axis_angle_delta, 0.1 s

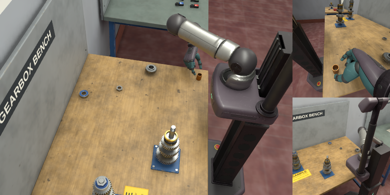R 189 -297 61, -49 29 -82, 50 86 0, 35, tips 15 12 125, 15 80 126, 6 44 75, -10 40 66, -21 39 60. Base. Camera 389 967 1236, 4 -65 -76, -99 -14 6

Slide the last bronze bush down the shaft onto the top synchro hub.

position: -1.1 0.7 -1.9; rotation: -0.12 -0.98 0.15 0.1; gripper: 3.0; thumb: 0.0 0.2 0.0; index: 0.0 -0.5 0.0; middle: 0.0 0.0 0.0; ring: 0.0 0.0 0.0; little: 0.0 0.0 0.0
